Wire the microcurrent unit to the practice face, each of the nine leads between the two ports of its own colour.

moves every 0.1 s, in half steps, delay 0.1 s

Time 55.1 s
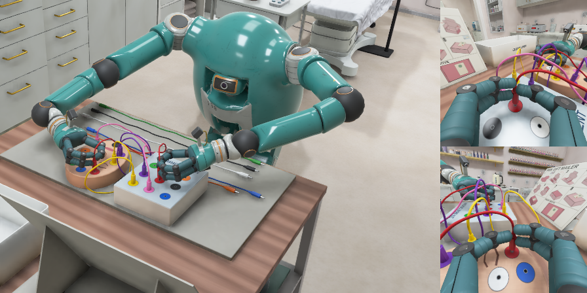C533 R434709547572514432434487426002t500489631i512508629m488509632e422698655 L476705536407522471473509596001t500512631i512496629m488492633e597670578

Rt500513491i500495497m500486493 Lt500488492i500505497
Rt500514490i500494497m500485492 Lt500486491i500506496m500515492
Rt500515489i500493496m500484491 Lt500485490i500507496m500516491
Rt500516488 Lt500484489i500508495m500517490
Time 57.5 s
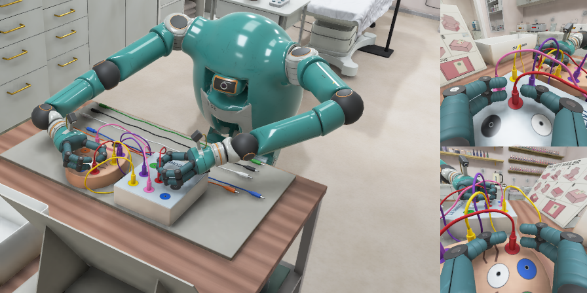C533 R434712547572515433434488426019t500481629i512517631m488517631e423699655 L476707536407522472473509596018t500518629i512483630m488483630e597671578

R482492516505502509500 L521494506499504492500m500501500
R477482524509504513500i500499500 L531482510500508486500
R475468525514504520500 L535470512498512478500
R479448522517504526500 L531450508497516472500
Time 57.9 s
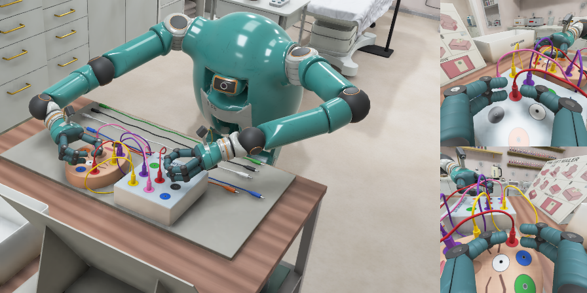C533 R430709551569524432433486427018t500482629i512517631m488517631e418698659 L481704537408529475478511597017t500518629i512483630m488484630e601670579

R482432518519504528500 L525434507497516470500
R484430518519504528500 L523432507498516468500
R485434524519504526500 L527436507498516468500
R489450541521502527500 L541448511498516468500
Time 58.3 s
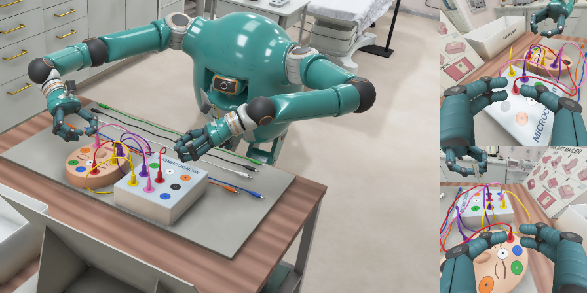C533 R426694556558550436434482427017t500482629i512516631m488517631e411680664 L488689539416552486495518598017t500518629i512483630m488484630e604661581

R494466556523502527500 L555464512498516466500
R499480566523502529500 L563478511498514466500
R500490570523500527500 L565492509498514466500
R502498571523498527500 L567504510498514466500
